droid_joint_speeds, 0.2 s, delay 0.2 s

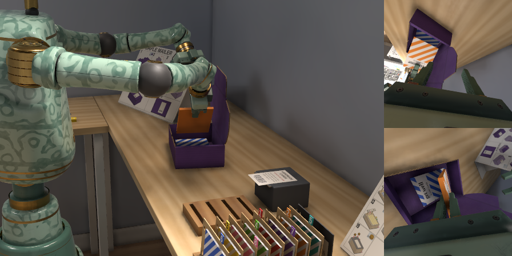R joints 91 22 -94 79 125 -58 68, 549 20 162, 6 63 -78, 7 77 63, 9. L joints 77 45 -61 69 130 -86 -29, 615 238 215, 23 -64 -73, 94 33 1, 70. Torso joints 362. Base. Camera 161 -1582 647, 22 92 -31, 97 -23 1

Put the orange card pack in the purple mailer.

[-0.17, -0.11, 0.03, -0.15, -0.07, 0.11, -0.13, 0.93, 0.00, 0.00, 0.00, 0.01, 0.00, 0.00, 0.00, 0.37, 0.000, 0.000, 0.000, 0.00]
